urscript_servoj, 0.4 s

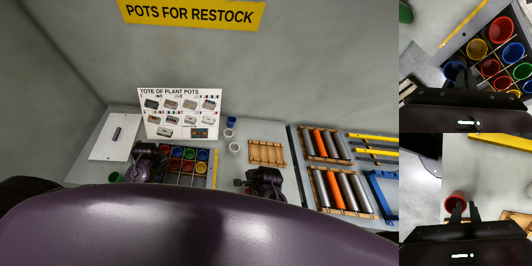R joints -38 8 -11 127 15 -88 -107, 253 -200 73, 0 0 -100, 97 26 0, 18. L joints -33 12 -12 130 22 -97 -141, 270 214 108, -2 2 -100, 70 -71 -3, 5. Torso joints 879. Base. Camera 118 9 753, 50 7 -86, 13 -99 0
servoj([-0.6677, 0.1384, -0.1860, 2.2195, 0.2641, -1.5416, -1.8678]) # right
rq_move(214) # right
servoj([-0.5831, 0.2110, -0.2045, 2.2761, 0.3874, -1.6938, -2.4586]) # left
rq_move(243) # left
set_torso([0.879])
set_base([0.000, 0.000, 0.0000])

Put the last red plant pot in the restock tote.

servoj([-0.6672, 0.1248, -0.1787, 2.1924, 0.2582, -1.5154, -1.8757]) # right
rq_move(255) # right
servoj([-0.5863, 0.1543, -0.1881, 2.1606, 0.3749, -1.5841, -2.4866]) # left
rq_move(213) # left
set_base([0.000, 0.000, -0.0002])
